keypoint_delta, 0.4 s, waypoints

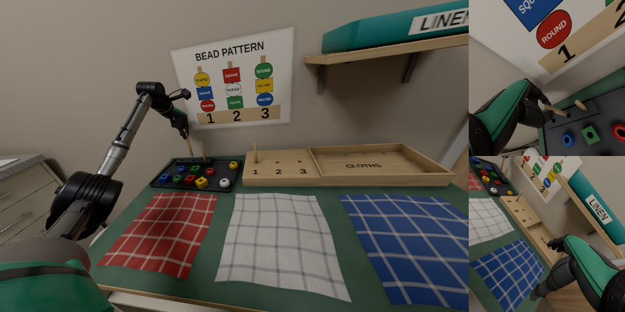R 365 115 149, 4 100 8, -20 -7 98, 96, tips 15 -12 123, 21 106 124, 4 106 125, -13 107 122, -28 104 102. L -242 228 619, -1 100 -1, -8 -1 -100, 1, tips 15 -36 124, 16 -58 125, 7 -45 63, -10 -43 56, -22 -41 51. Base. Head 32 17. Camera 380, -7 50 86, 99 14 0

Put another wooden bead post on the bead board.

R500500500 L549492411498500506505500495t502492498i501508497m500500500r500500500l500500500
